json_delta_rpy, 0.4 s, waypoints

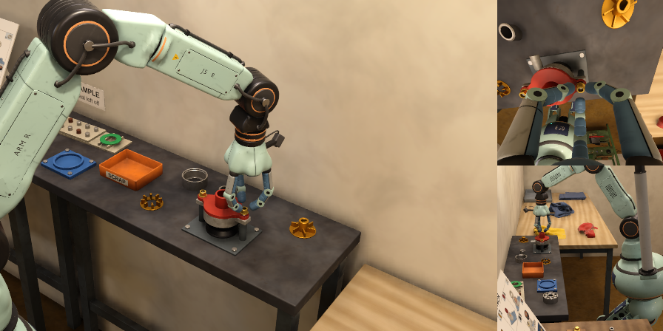R 477 -114 101, -1 2 -100, -43 -90 -1, 20, tips 0 -18 146, 16 8 147, -15 9 146. Base. Camera -273 -872 855, 60 60 -53, 73 -68 5

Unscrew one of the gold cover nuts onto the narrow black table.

{"arm": {"position": {"x": -0.1, "y": 0.0, "z": -5.8}, "rotation": {"roll": -0.9, "pitch": 0.4, "yaw": -46.9}, "thumb": {"thumb_x": 0.0, "thumb_y": -0.1, "thumb_z": 0.0}, "index": {"index_x": 0.1, "index_y": -0.2, "index_z": 0.0}, "middle": {"middle_x": 0.4, "middle_y": -0.7, "middle_z": 0.0}}, "base": {"forward": -0.2, "left": 0.1, "turn_left": 0.0}}
